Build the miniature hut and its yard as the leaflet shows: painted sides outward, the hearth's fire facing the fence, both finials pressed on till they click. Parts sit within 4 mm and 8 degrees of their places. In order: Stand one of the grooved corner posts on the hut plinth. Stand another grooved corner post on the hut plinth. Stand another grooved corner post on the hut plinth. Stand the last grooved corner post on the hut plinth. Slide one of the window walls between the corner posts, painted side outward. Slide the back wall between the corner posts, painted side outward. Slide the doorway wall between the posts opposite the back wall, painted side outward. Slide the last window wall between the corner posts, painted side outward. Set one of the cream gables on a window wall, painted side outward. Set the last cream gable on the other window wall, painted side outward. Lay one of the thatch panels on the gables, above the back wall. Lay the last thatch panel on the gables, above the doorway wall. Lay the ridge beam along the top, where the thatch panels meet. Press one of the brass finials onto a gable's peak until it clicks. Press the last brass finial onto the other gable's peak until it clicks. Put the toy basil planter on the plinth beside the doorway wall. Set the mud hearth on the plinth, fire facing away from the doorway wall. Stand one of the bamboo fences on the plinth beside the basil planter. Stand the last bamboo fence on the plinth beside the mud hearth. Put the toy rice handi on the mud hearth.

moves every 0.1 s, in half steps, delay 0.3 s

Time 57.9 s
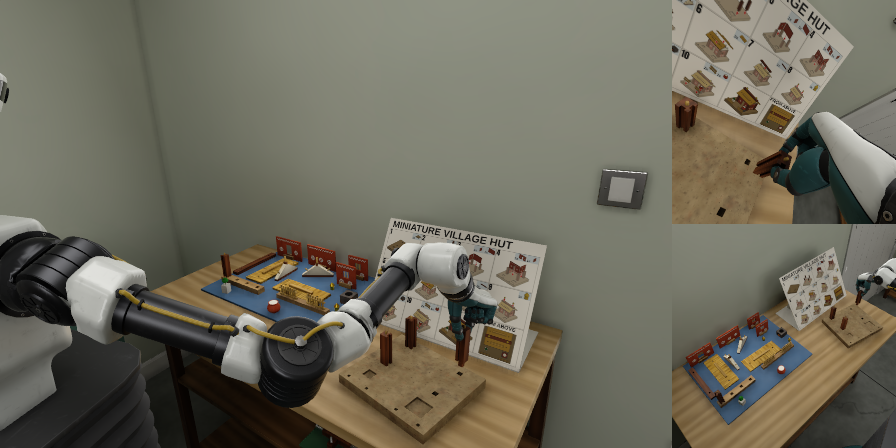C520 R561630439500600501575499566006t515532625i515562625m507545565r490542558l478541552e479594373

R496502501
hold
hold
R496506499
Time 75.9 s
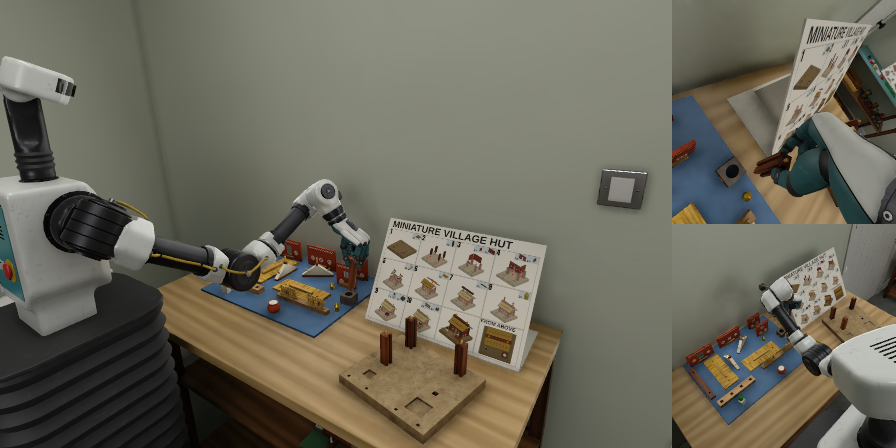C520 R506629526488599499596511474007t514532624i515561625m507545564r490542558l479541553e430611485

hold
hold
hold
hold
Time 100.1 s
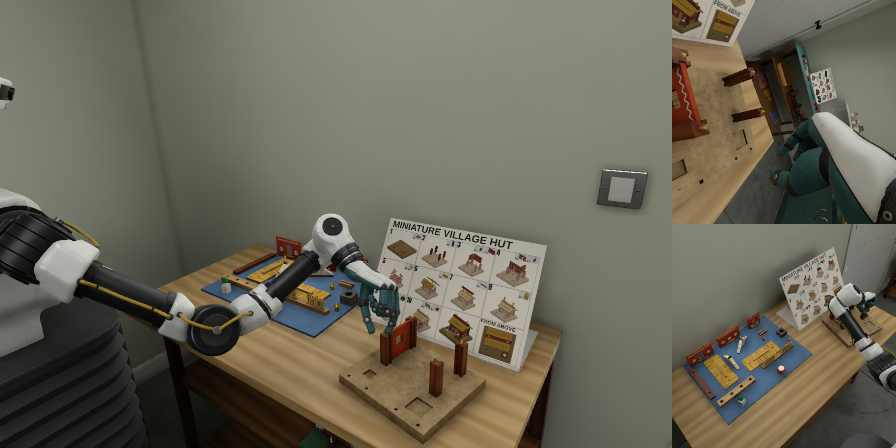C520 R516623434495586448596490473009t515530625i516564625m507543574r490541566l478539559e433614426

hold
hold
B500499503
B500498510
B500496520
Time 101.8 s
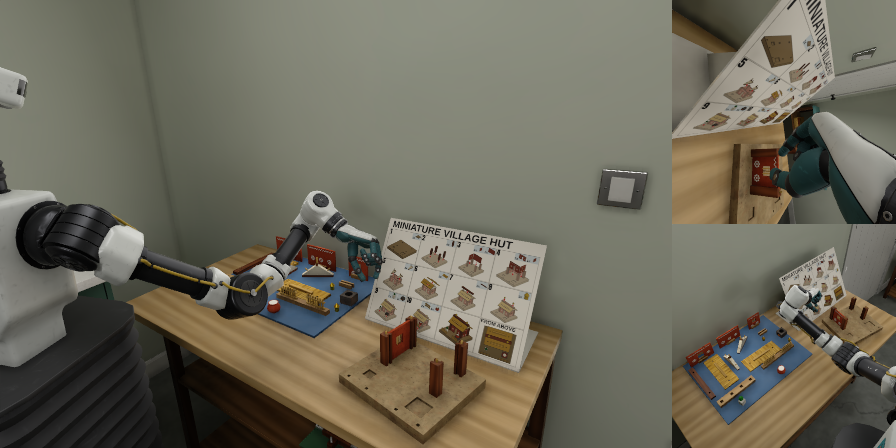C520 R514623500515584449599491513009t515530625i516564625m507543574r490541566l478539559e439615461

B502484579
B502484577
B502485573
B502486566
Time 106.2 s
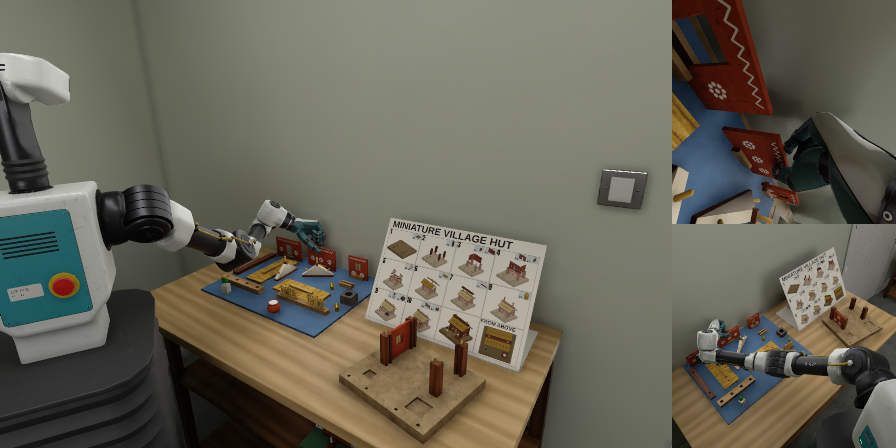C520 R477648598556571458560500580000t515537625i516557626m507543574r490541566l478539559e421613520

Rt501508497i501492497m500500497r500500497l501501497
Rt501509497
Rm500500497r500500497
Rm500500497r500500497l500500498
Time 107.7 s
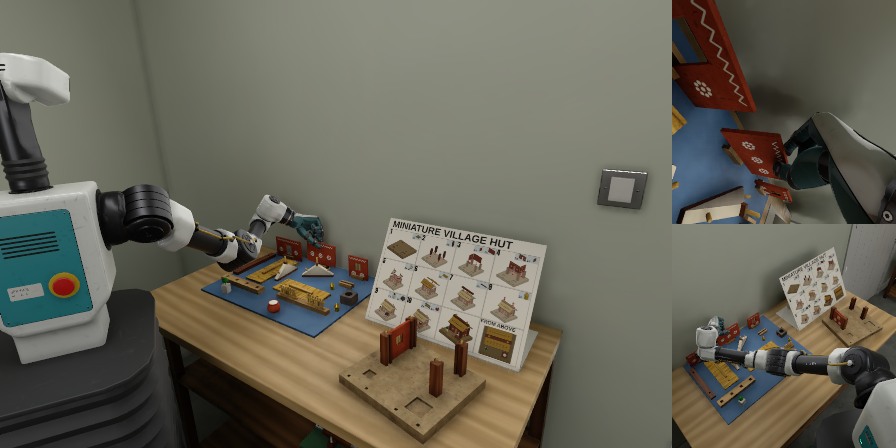C520 R477642598556571458560501580000t515539625i516556626m507544565r490542558l478541552e424613519

R544448457469458535500
R534460467469450537500
R525466476471444536500
R513470484476438534500
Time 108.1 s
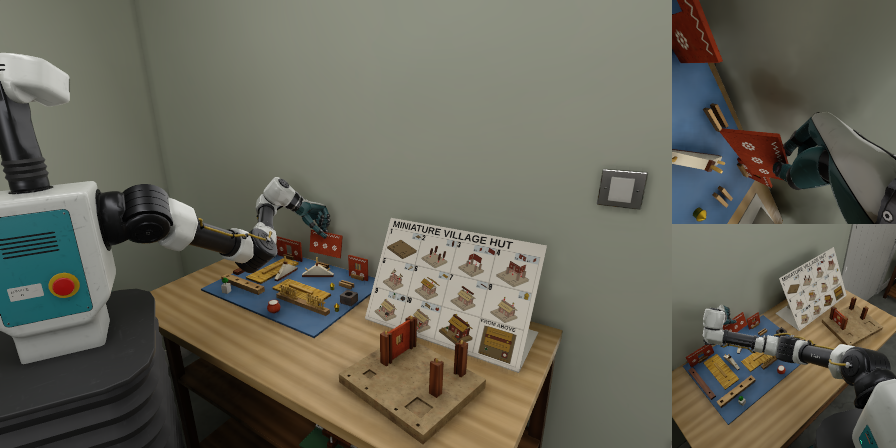C520 R484629588553573456548518586000t515539625i516556626m507544565r490542558l478542552e440609512

R504470490480436533500
R495470493484434532500
R487472496489430530500
R480472497493428529500
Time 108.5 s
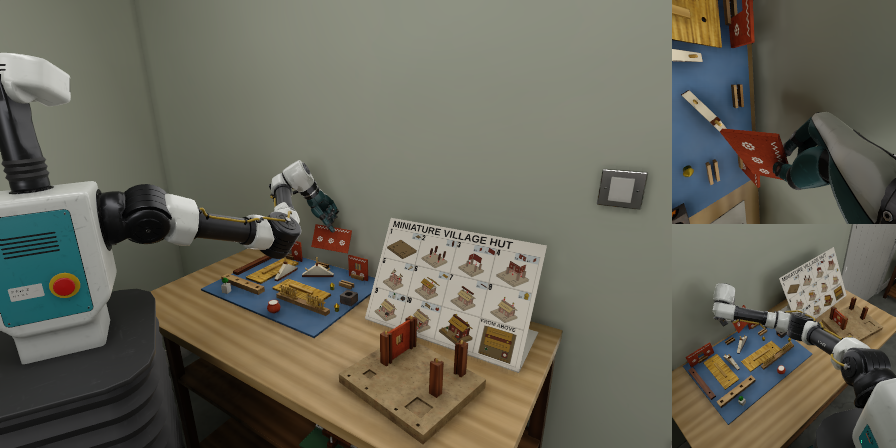C520 R490623584551576461506543590000t515539625i516556626m507544565r490542558l478542552e457595505

R472472497495428528500
R466472496498428524500
R460474495502428523500
R455472492504428523500
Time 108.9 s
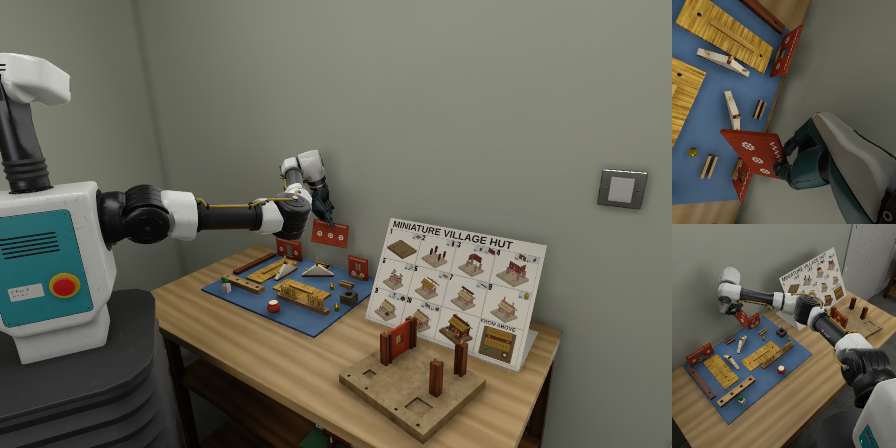C520 R488618584550583477456547576000t515539625i516556626m507544565r490542558l478542552e465581500

R449472489504428523500
R444472486506428521500
R440474485508428522500
R434472480510430522500
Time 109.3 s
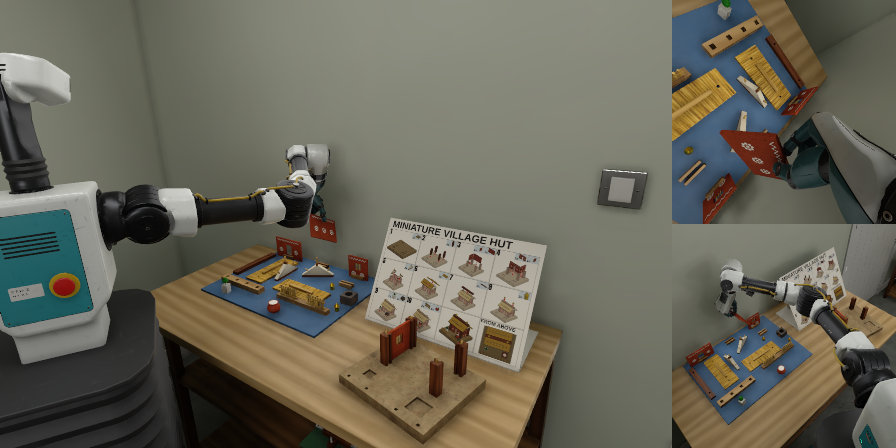C520 R480614585542591501418538544000t515539625i516556626m507544565r490542558l478542552e468573499

R429474477512430524500
R426472471514430523500t501508498m500501500r500501499
R420472468514430525500
R415472463514430525500
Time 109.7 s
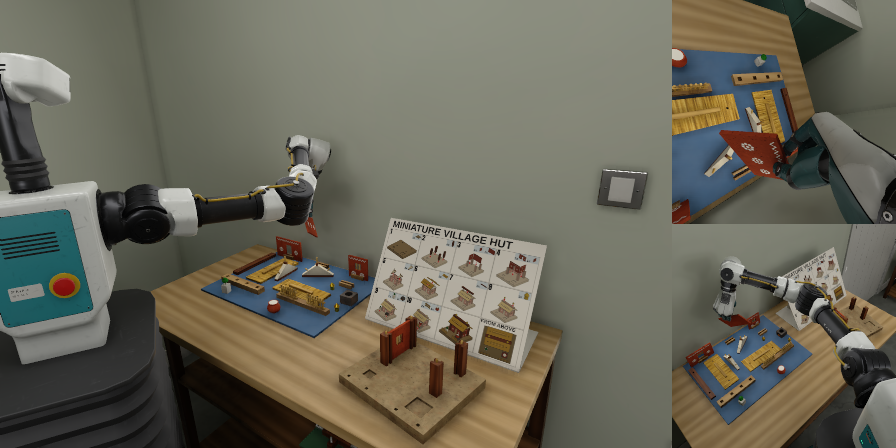C520 R467609583522595523403523500000t515539625i516556626m507544565r490542558l478542552e468572499

R412472460516430527500
R411472454517432529500
R409472450517434531500
R412472446515438531500
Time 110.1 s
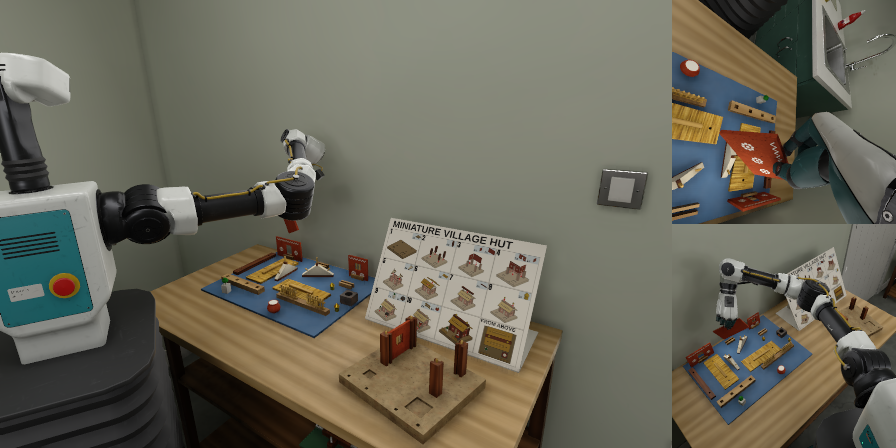C520 R451604579492593536411510455000t515539625i516556626m507545565r490543557l478542552e469568498

R416474447513442531500
R429480453511452528500
R440484459510462524500
R457488468507474517500
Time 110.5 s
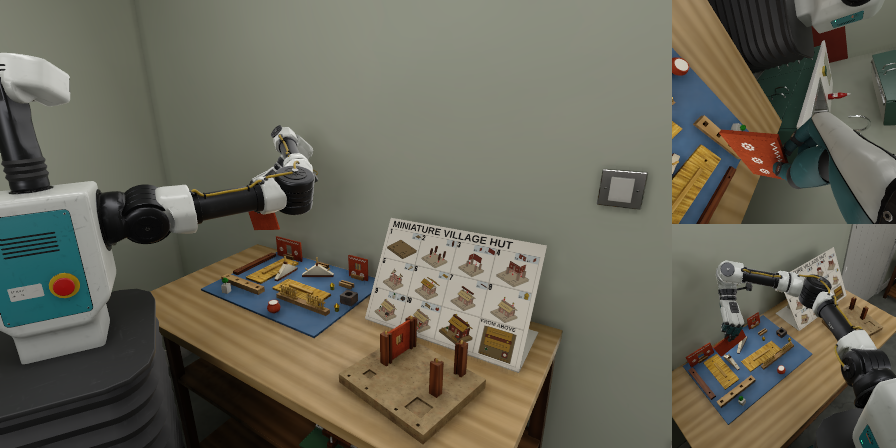C520 R432598570458584535439502421000t515539625i516556626m507545565r490543557l478542552e469564497

R470490476504484511500
R484494487501492506500
hold
hold
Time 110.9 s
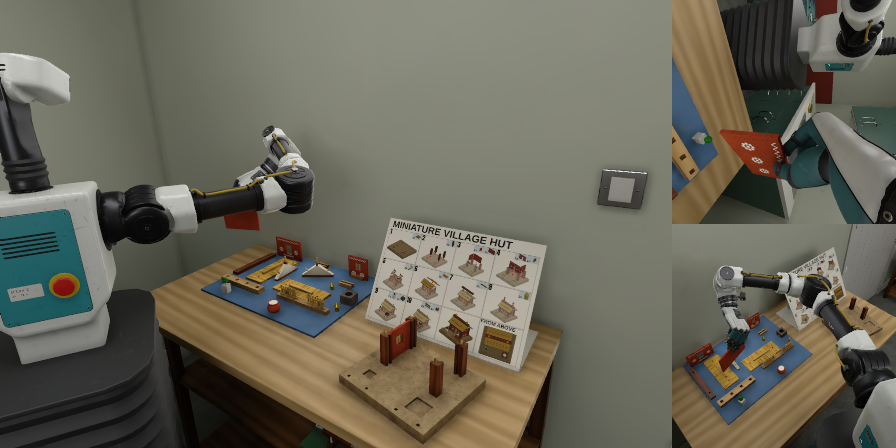C520 R419595562437573526462501407000t515539625i516556626m507545565r490543557l478542552e469564496

hold
R498496498
hold
hold
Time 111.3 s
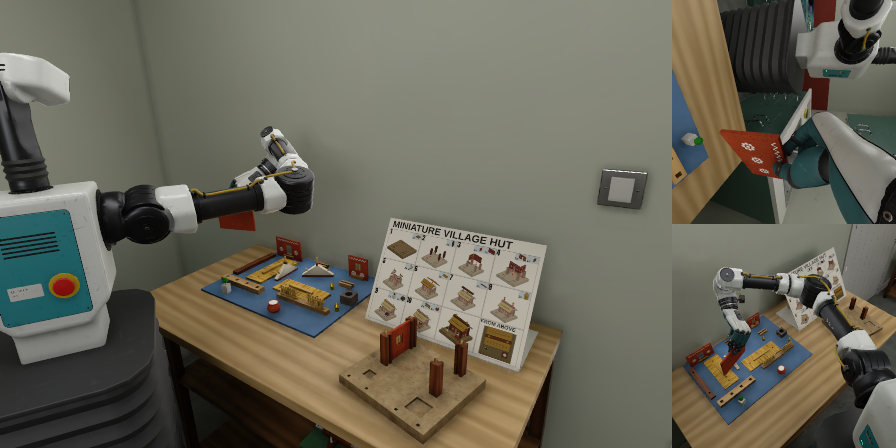C520 R417594560434571524466500406000t515539625i516556626m507545565r490543557l478542552e469564496

R496498499
hold
hold
R498496498t502507497
hold
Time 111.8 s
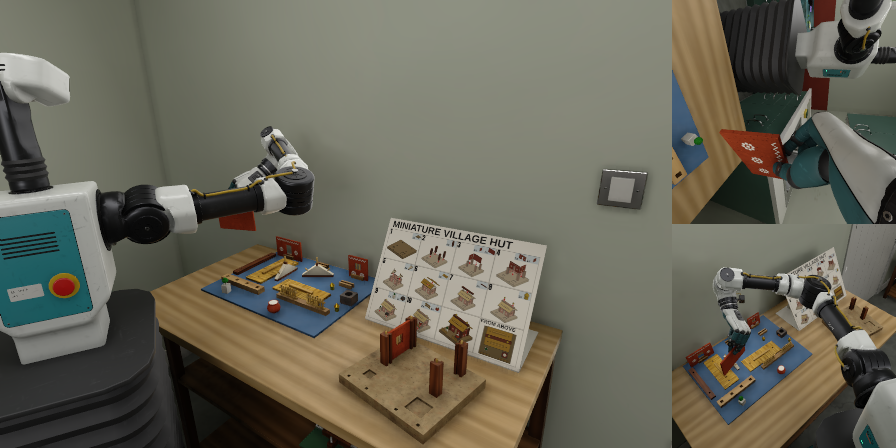C520 R417594560434571524466500406000t515539625i516556626m507545565r490543557l478542552e469565497

hold
B498499499
B494496495
B487492489
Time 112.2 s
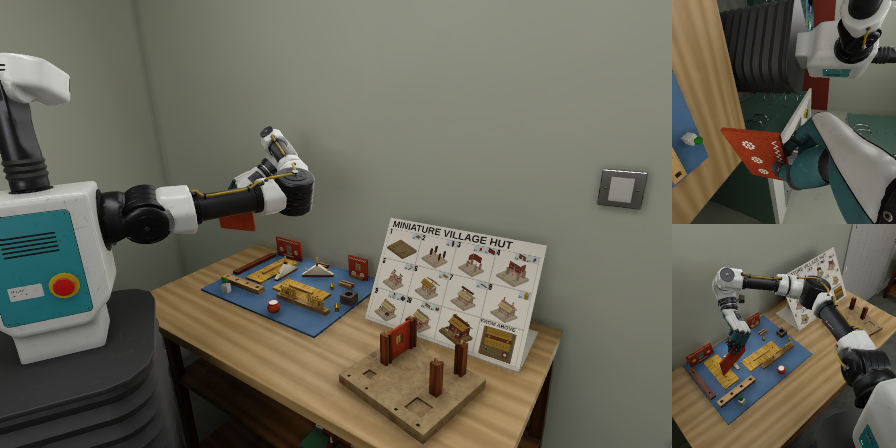C520 R417594560434571524466500406000t515539624i516556626m507545565r490543557l478542552e469566497

B479487483
B473484478
B468481474
B464479470
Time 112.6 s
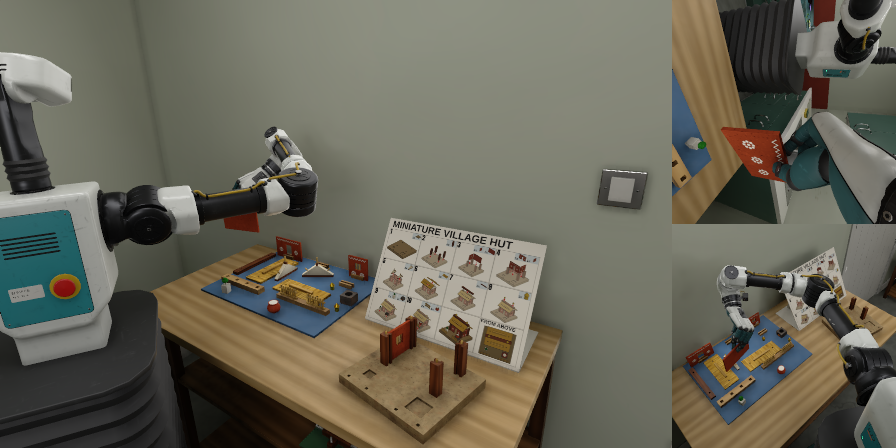C520 R422594557434571525464500407000t515539624i516556626m507545565r490543557l478542552e473565493

B462478469
B461477468
R497496495 B462477468
B464479470
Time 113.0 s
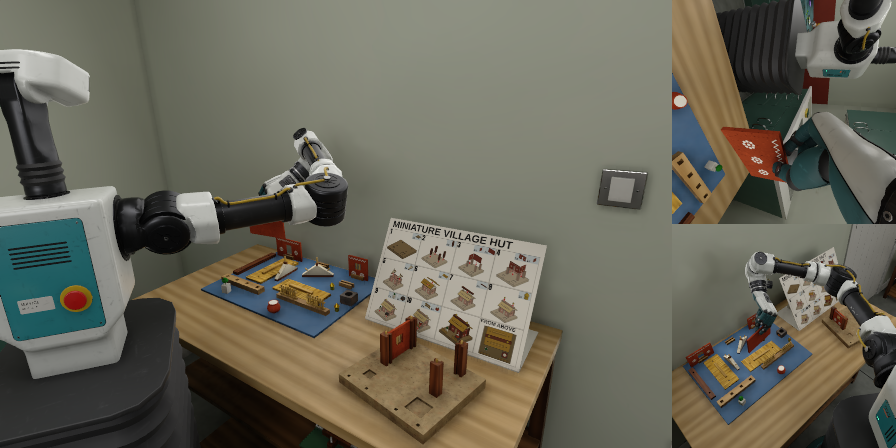C520 R446594541437571531456500410000t515539624i516556626m507545565r490543557l478542552e489565475

B468481473
B472483476
B477486480
B484490487
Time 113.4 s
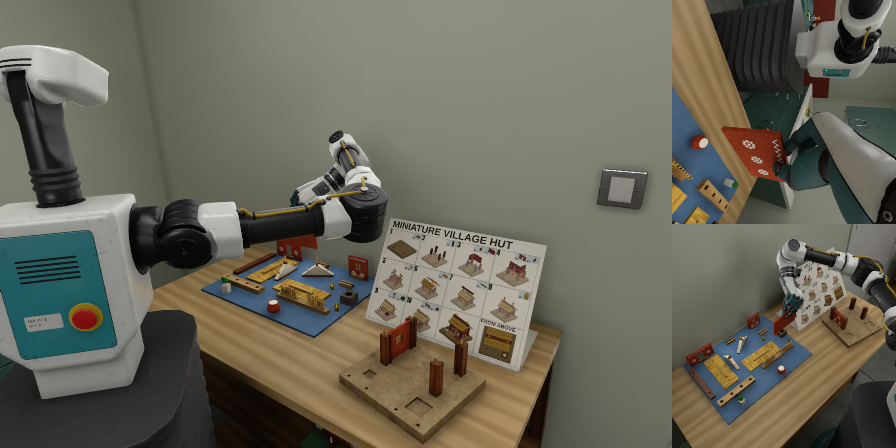C520 R471594520440571537448500415000t515539624i516556626m507545565r490543557l478542552e507565450

B491494493
B496497496
B497496496
B494490492
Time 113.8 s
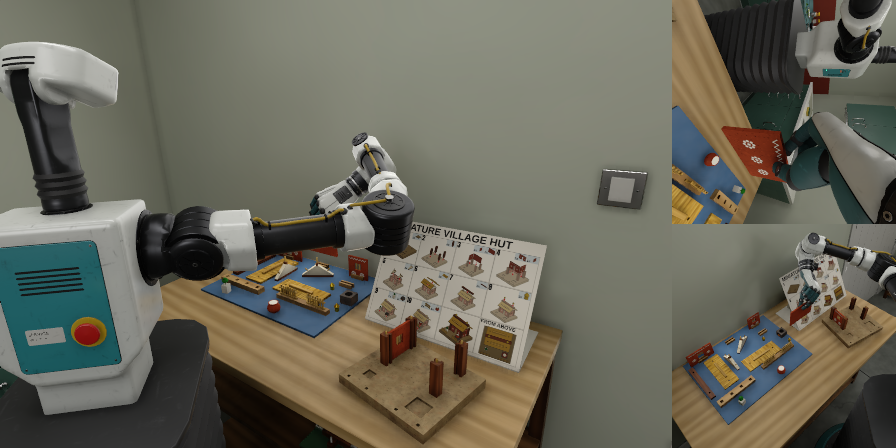C520 R483594507442571540444500417000t515539624i516556626m507545565r490543557l478542552e517565434

B490484486
B486479481
B483474477
B481470475
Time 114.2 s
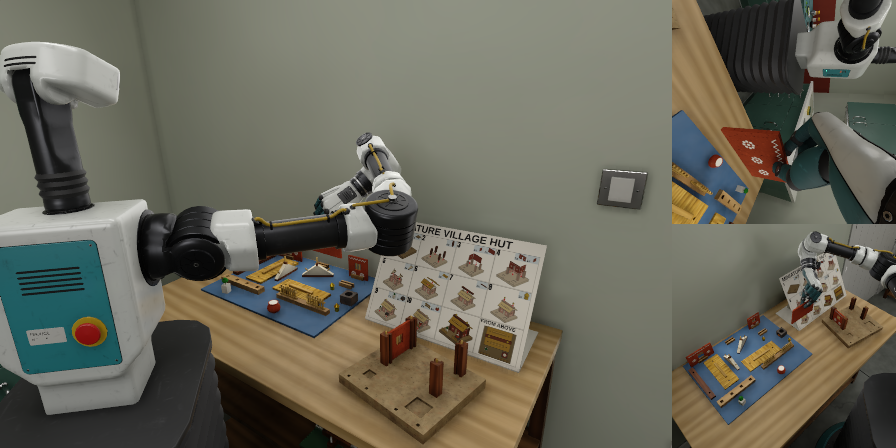C520 R487594506443571541442500418000t515539624i516556626m507545565r490543557l478542552e521565431

B479468472
B478468471
B478467471
B479467471
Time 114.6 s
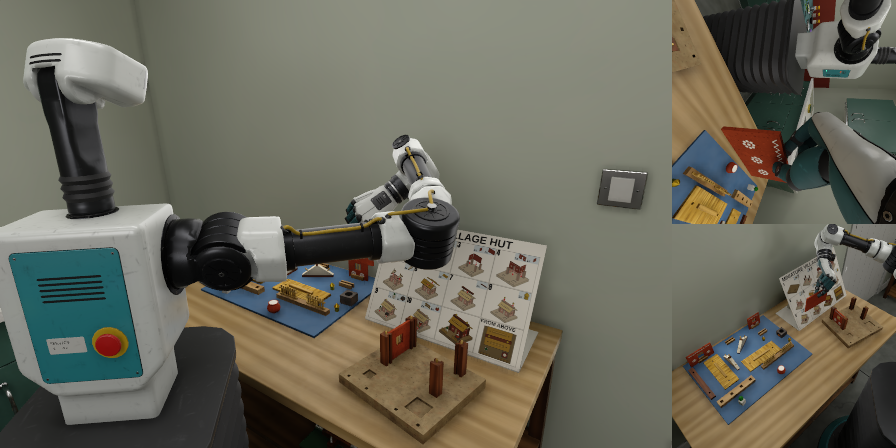C520 R508594492446571545436500423000t515539624i516556626m507545565r490543557l478542552e534565417

B480469472
B481472475
Rt500507498i501492497 B483475478
B487479482
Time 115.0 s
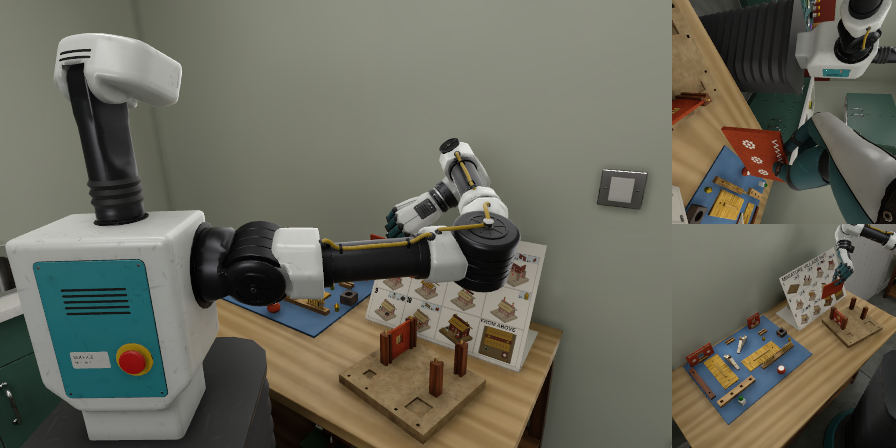C520 R531594474450571550430500429000t515539624i516556626m507545565r490543557l478542552e550565397

B490484486
B494490491
hold
hold
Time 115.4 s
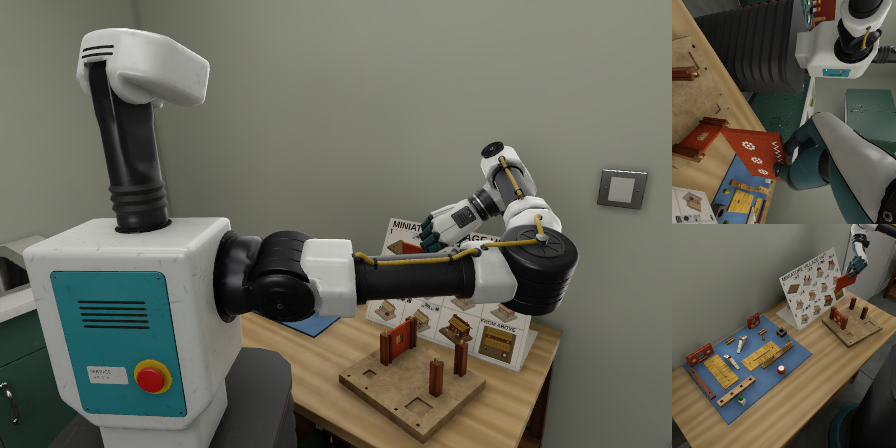C520 R546594460453571553426500433000t515539624i516555625m507545565r490543557l478542552e561565381

hold
hold
hold
hold
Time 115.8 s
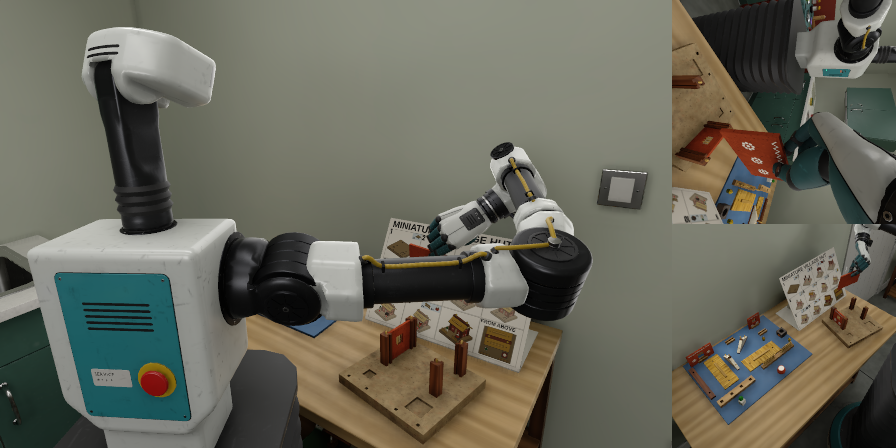C520 R548594458454571553425500434000t515539624i516555625m507545565r490543557l478542552e564565377

hold
hold
hold
R500516498500500502500
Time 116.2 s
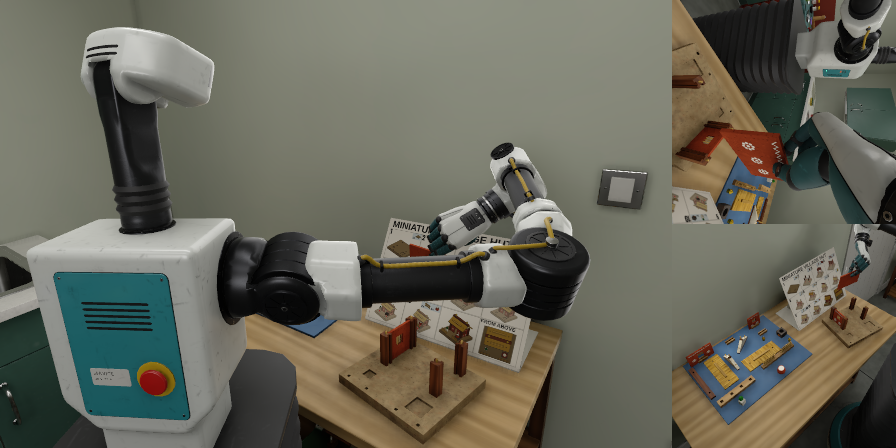C520 R548594458453571553425500434000t515539624i516555625m507545565r490543557l478542552e564565377

R503538496498500502500
R507566495495500503500
R507584495495500505500
R507590495495502505500
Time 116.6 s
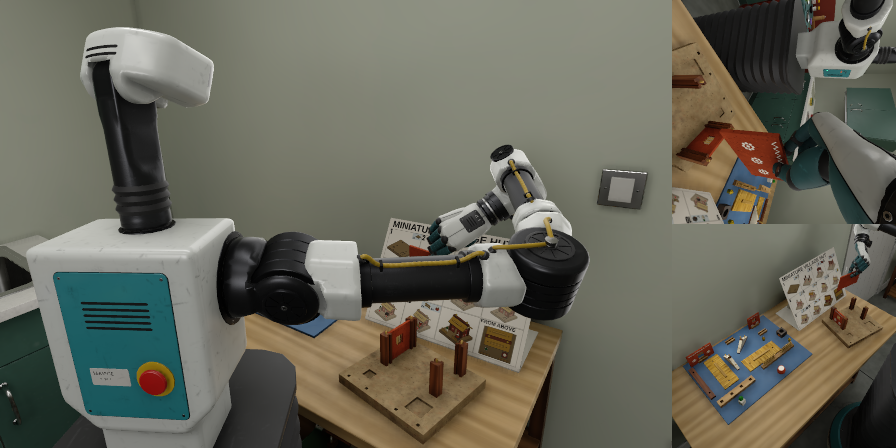C520 R548597458453571553425499434000t515539624i516555625m507545565r490543557l478542552e564565377

R505582497495502503500
R503560496498500502500
R498536498
R498516498
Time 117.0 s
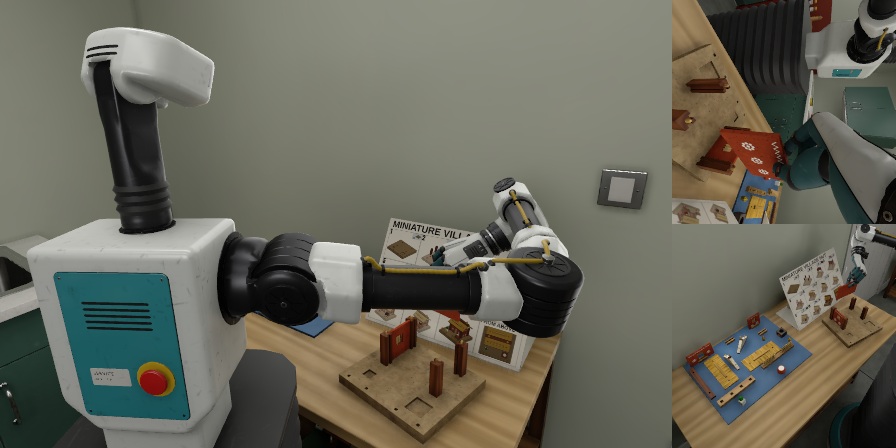C520 R550613457451571551425495435000t515539624i516555625m507545565r490543557l478542552e563572378

hold
hold
hold
hold
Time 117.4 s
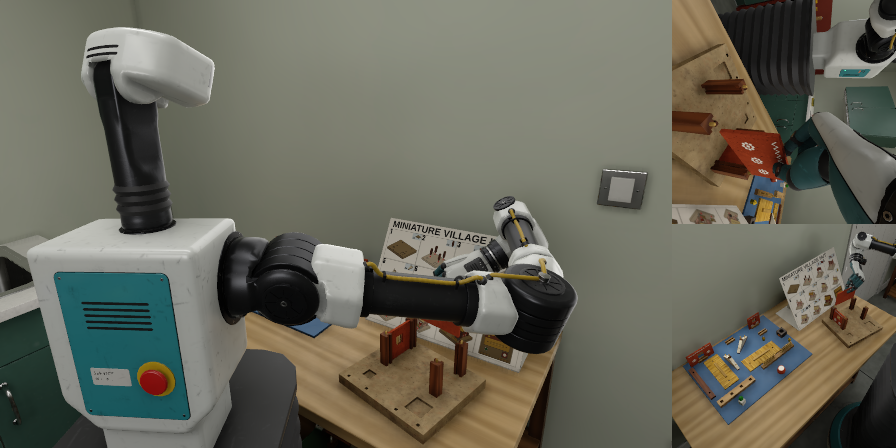C520 R550621457450571550425494434000t515539624i516555625m507545565r490543557l478542552e562579379

R496504497500502500500
R497510495498502502500
R497508495
hold
hold
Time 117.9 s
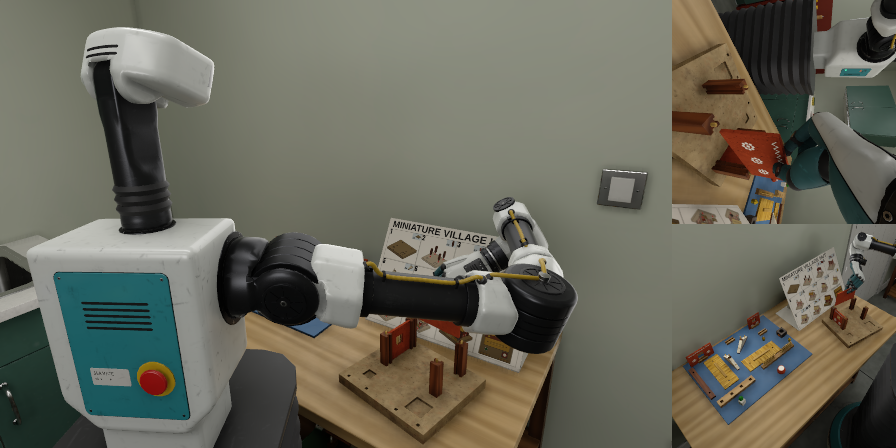C520 R550622457450571550424494435000t515539624i516555625m507545565r490543557l478542552e562579379

hold
R498498500
R498500500502500500500
R498502498
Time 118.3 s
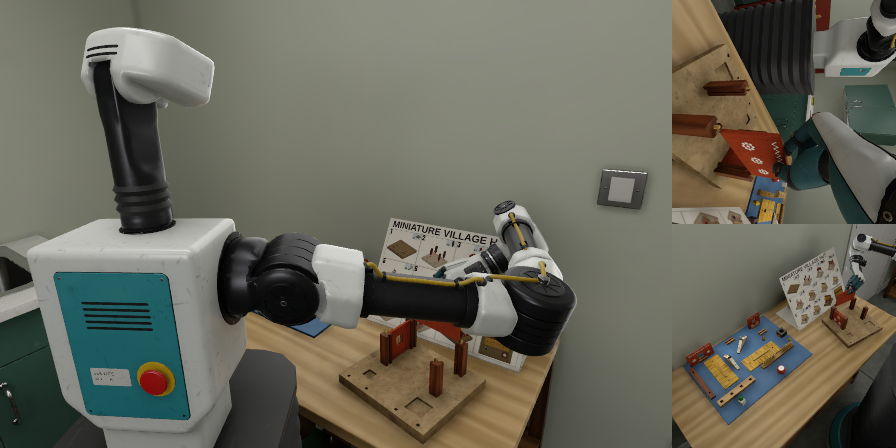C520 R550623457450571550424492435000t515539624i516555625m507545565r490543557l478542552e562580379

R498506498
R498508498
R498508500
hold
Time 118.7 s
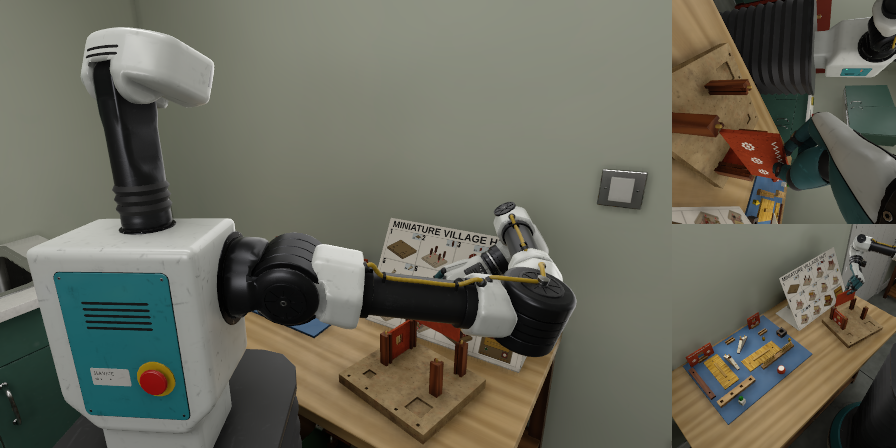C520 R551623457450570550424493435000t515539624i516555625m507545565r490543557l478542552e562581379

hold
R496496497
hold
hold
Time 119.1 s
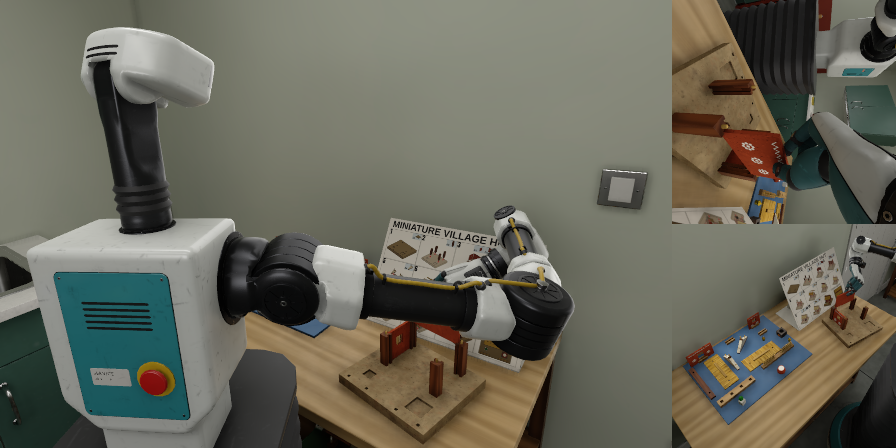C520 R551625457450570550424493435000t515539624i516555625m507545565r490543557l478542552e562582379

R498514500
R498532500500500498500
R496546497
R496548497
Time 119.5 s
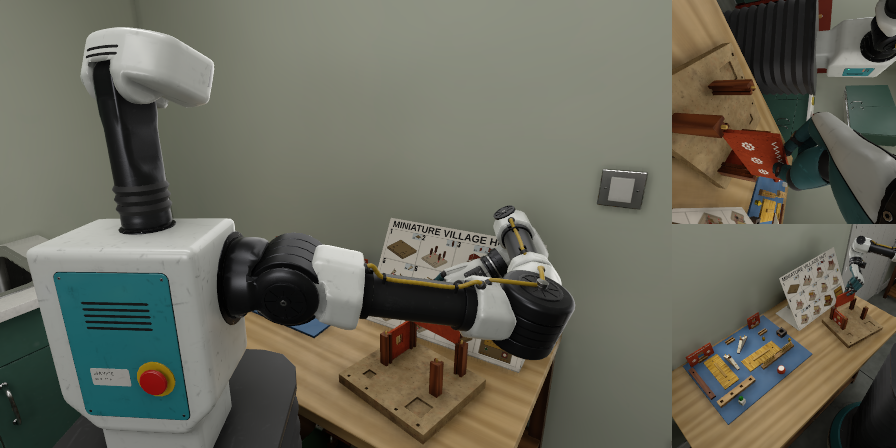C520 R551625457450570550424493435000t515539624i516555625m507545565r490543557l478542552e562582379

R496550497
R496548497
R496542497
R498532500
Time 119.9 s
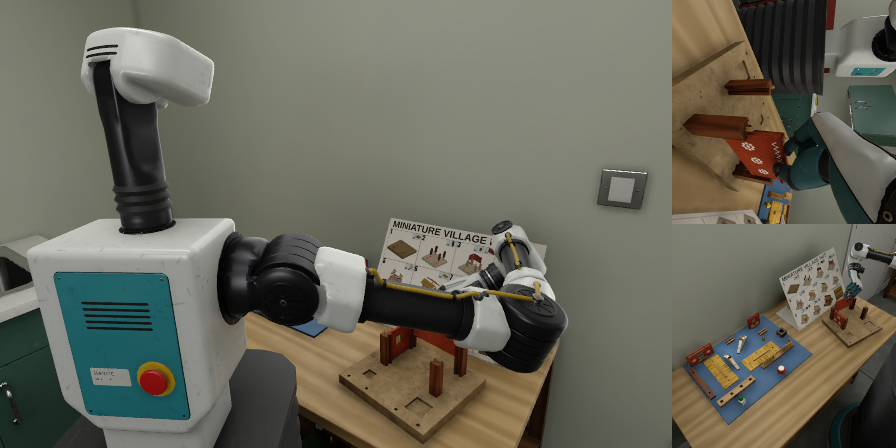C520 R550635457450570551424493435000t515539624i516555625m507545565r490543557l478542552e560588380

R498518500
hold
hold
Rt502506498i501494498
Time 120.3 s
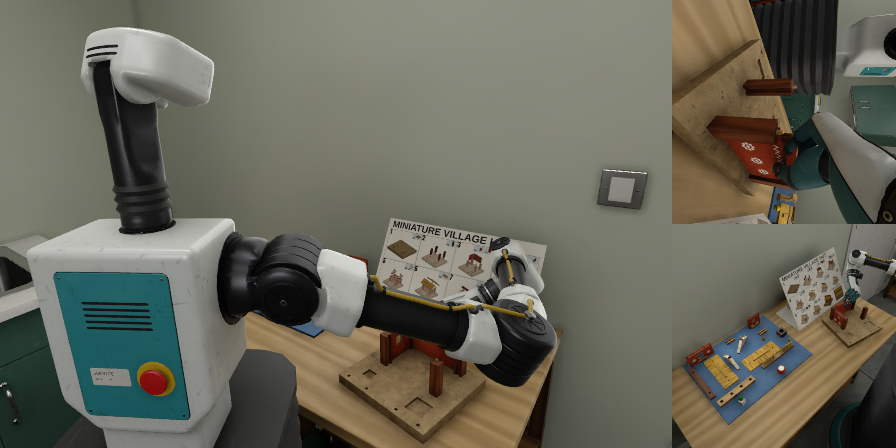C520 R550643457450570551424493435000t515539624i516555625m507545565r490543557l478542552e558595381

Rt500502500i500498500
Rt500499500i500501500
Rt500497500i500503500
Rt500495500i499505500
Rt501492500i499508500m500498503r500500502l500500502
Rt501494500i499505500m500498504r500497504l500498505
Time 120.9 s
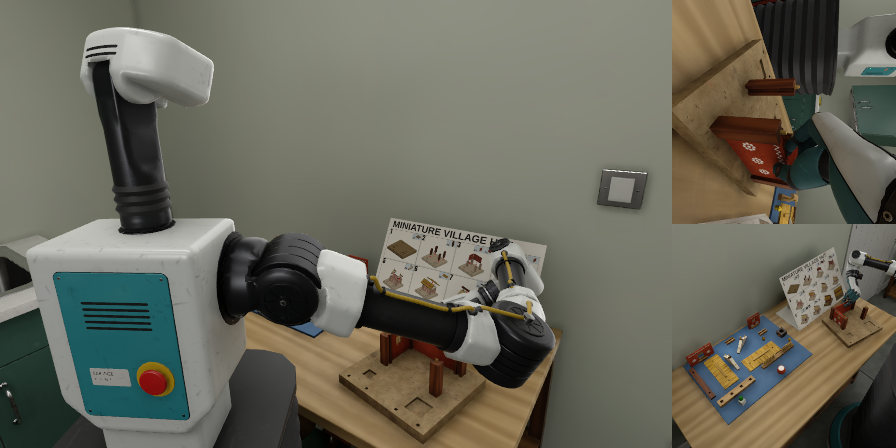C520 R550644457450571551424493435000t514538625i516556626m507545565r490543557l478542552e557596381

Rm500500503r500497504l500499504
Rm500500502r500499503
Rm499500502r500500502l500500502
Rr500500502
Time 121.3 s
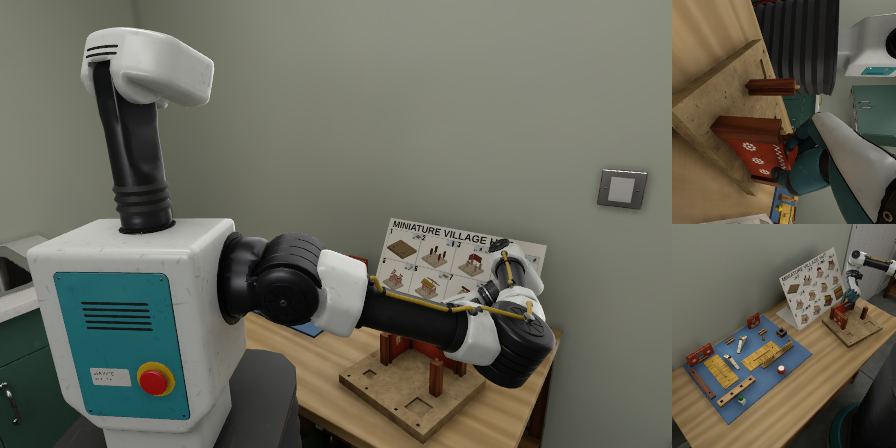C520 R550644457450571551424493435007t515531625i515563626m507543567r490542559l478541554e557596381

Rm500500502r500500502
Rm500500502r500500502l501500501
Rm500500502r500500502l501500501
Rm500500502r500500502
Rm500500502l500499501
R496486497
R496470497m500501502
R498454500496504497500
